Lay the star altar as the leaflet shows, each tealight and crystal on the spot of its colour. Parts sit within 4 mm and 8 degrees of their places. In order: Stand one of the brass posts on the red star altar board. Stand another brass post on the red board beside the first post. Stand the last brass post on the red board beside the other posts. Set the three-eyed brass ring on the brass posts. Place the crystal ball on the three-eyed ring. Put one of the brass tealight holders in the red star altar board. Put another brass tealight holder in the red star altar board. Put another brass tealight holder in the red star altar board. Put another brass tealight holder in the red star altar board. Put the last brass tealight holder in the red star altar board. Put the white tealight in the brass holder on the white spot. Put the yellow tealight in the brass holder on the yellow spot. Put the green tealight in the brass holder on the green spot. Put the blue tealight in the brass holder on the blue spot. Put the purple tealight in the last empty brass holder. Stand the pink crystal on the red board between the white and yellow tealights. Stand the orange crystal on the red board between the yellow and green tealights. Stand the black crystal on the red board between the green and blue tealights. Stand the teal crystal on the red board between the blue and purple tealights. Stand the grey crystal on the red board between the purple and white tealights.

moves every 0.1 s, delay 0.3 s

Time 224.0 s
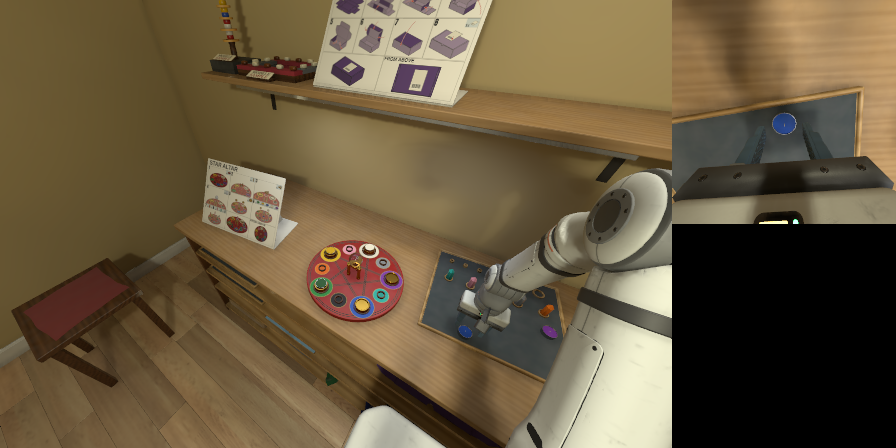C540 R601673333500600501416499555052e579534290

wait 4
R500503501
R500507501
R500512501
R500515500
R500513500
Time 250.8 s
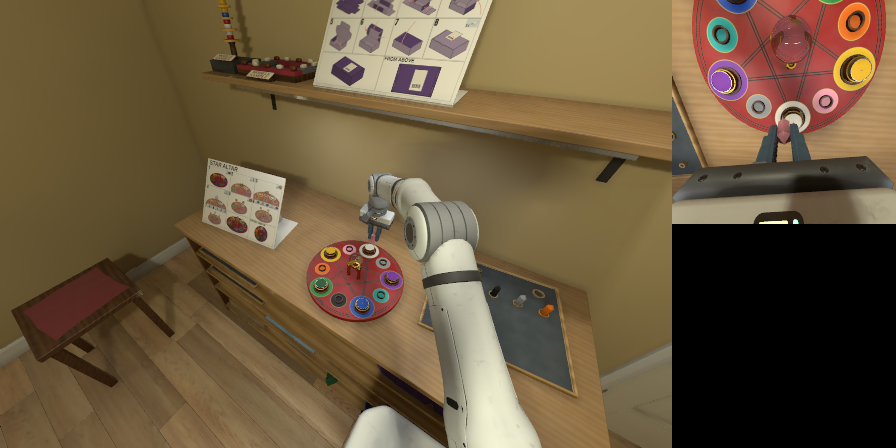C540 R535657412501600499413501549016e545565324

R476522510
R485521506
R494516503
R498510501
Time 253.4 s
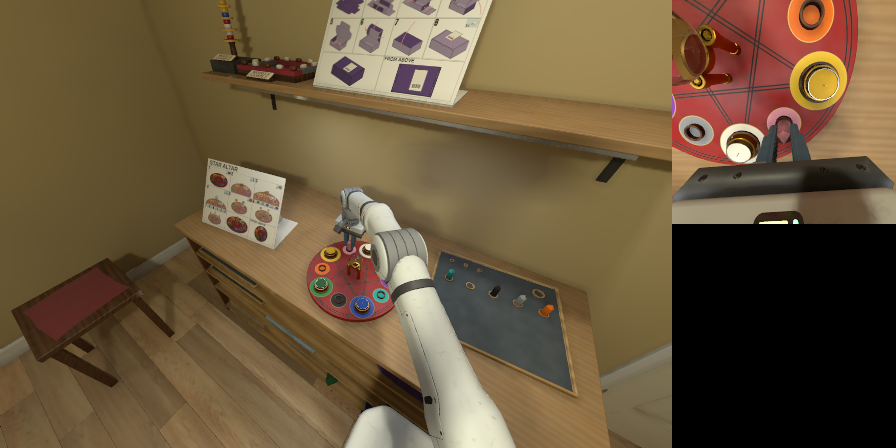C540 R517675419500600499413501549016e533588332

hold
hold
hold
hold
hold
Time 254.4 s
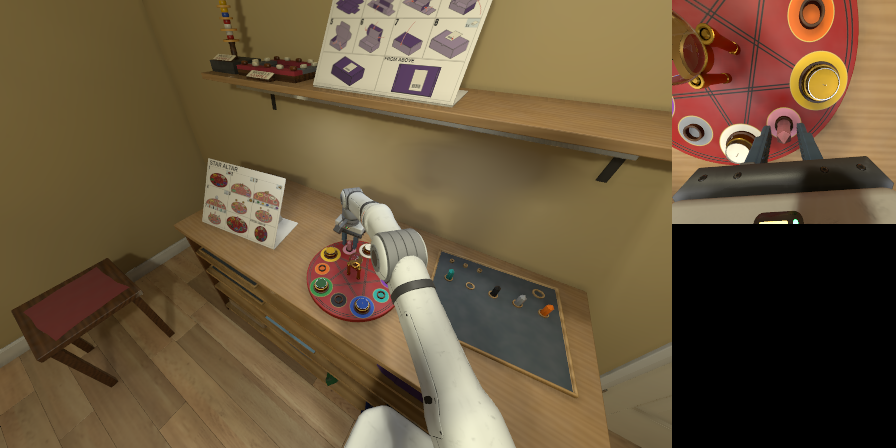C540 R517675419500600499413501549035e533589332

R513470494
R527470488
R540475482500499500500
R548481478500498500500
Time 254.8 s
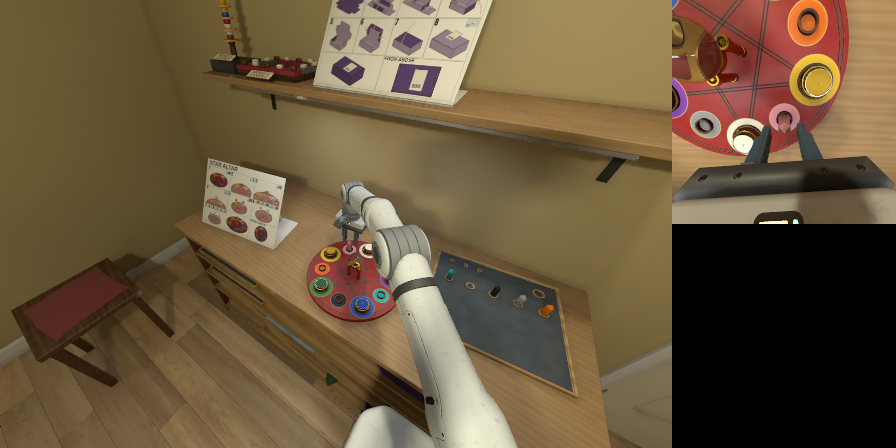C540 R517667419500600500413501549035e534585331

R551486476500498500500
R553488476500498500500
R553490477500497500500
R553492477500496500500
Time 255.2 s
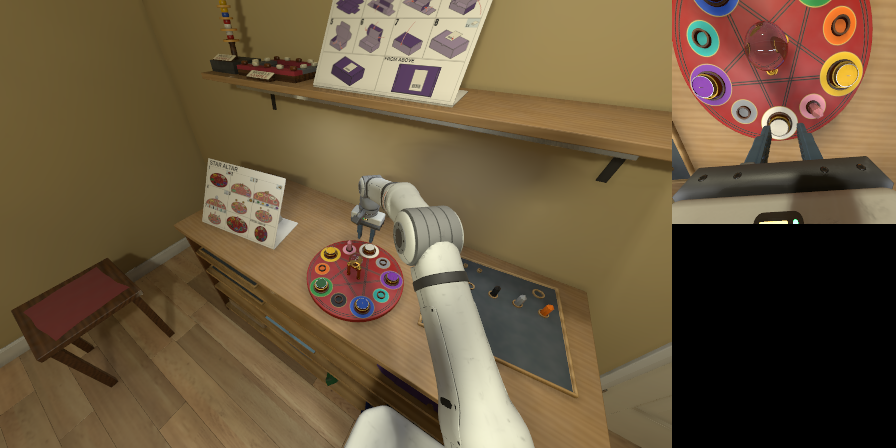C540 R534658412500600500412500548035e541569326

R553494476500496499500
R553495475500496499500
R553495476499496499500
R553496476499495500500
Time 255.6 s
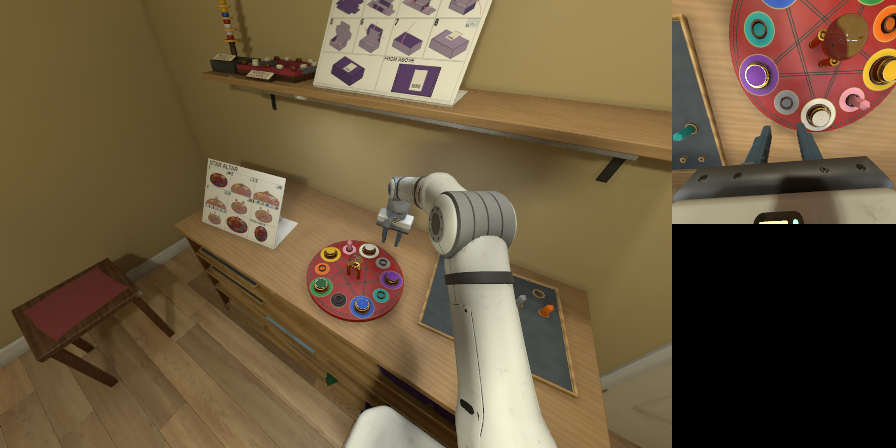C540 R555654402500600500410499544035e552556319

R553497476500495500500
R553498476500495500500
R554498476500495499500
R554500476500495499500
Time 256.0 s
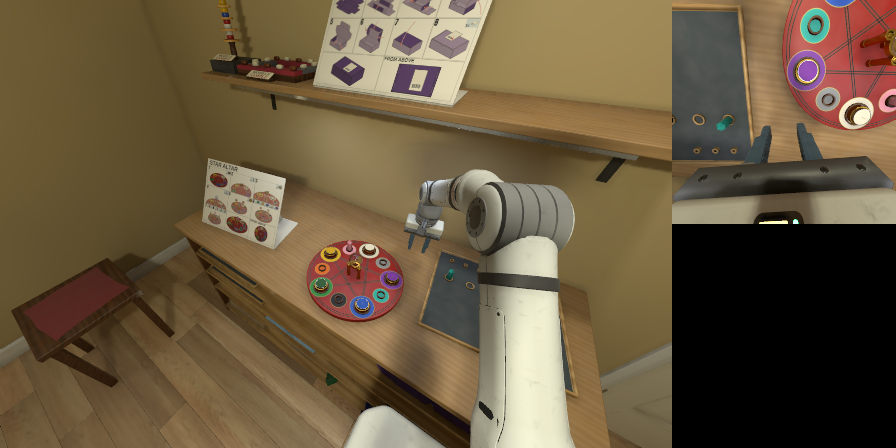C540 R576653393500600500408500538035e562549312

R554500476500495499500
R553500476499495500500
R553501476499495500500
R553502476500495500500
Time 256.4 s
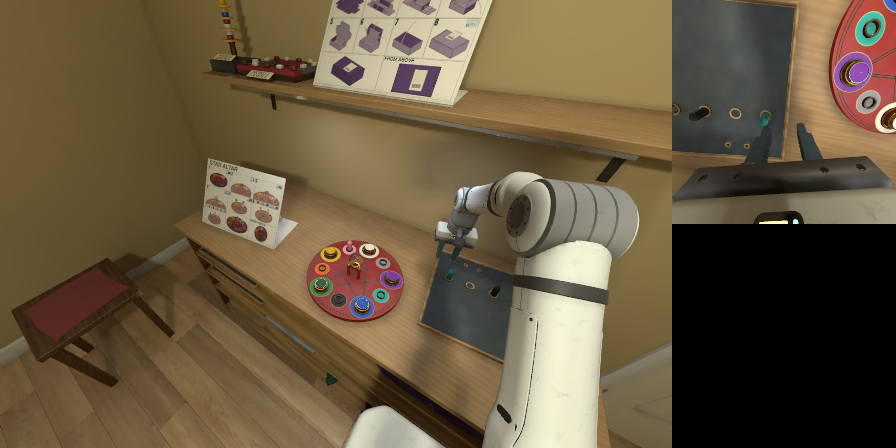C540 R597652383500600500405500532035e572545307

R554502476500495499500
R554503476500495499500
R553504476500496499500
R553504476500496500500
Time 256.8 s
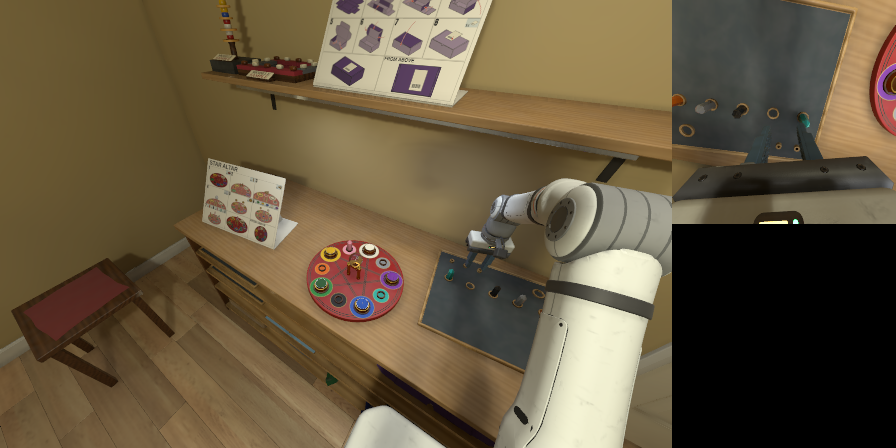C540 R619653373499600500403499525035e582545302

R553504476500497500500
R553506476500497499500
R552508476500498499500
R551508477500498499500
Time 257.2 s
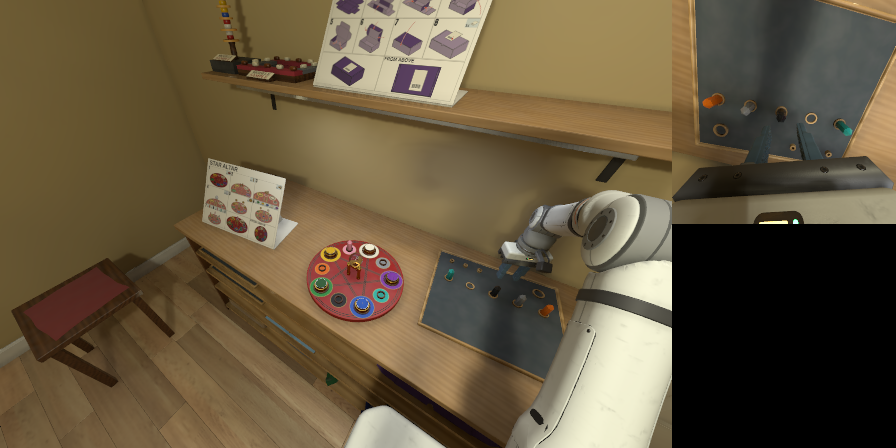C540 R640654364499600500402499519035e593547299

R546510479
R540512482499499500500
R529515487
R519516492
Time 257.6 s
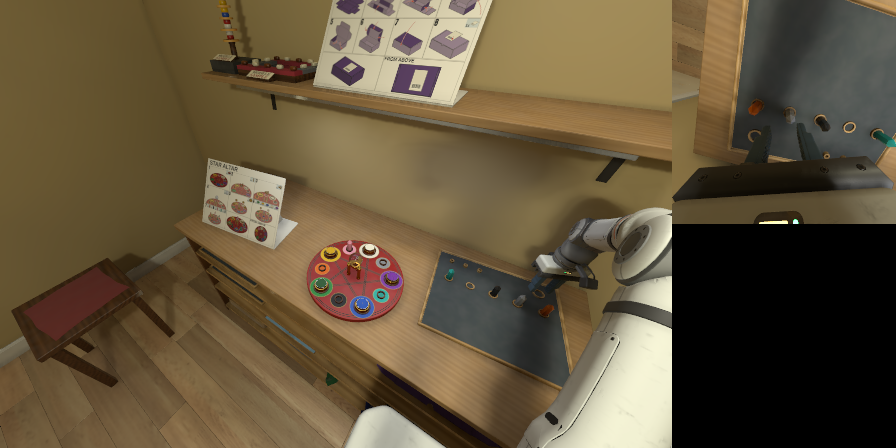C540 R661658354500600501401500516035e604551295

R509514496
R503510498
hold
R500502500
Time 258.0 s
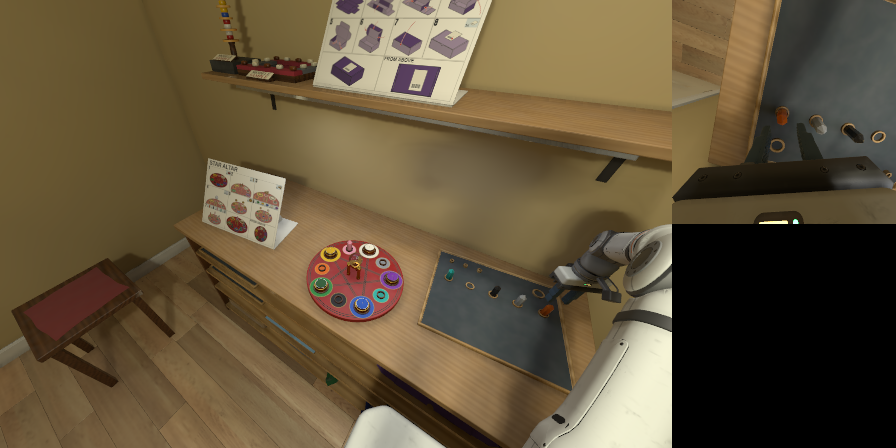C540 R671664349499600500401499515035e612558294

hold
hold
hold
hold
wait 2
